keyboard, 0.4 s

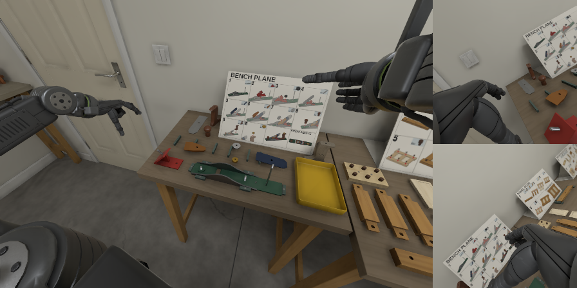R 200 123 297, -42 40 81, 90 28 32, 81, tips 13 -10 103, 18 89 104, 3 90 105, -11 90 102, -24 88 86. L -298 336 483, 32 94 13, -27 23 -93, 81, tips 13 11 103, 20 -89 104, 5 -89 105, -8 -33 56, -18 -33 50. Base. Camera 1377, 0 67 74, 100 0 0

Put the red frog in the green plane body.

L> d21 f16 s14 k11 e2 l9
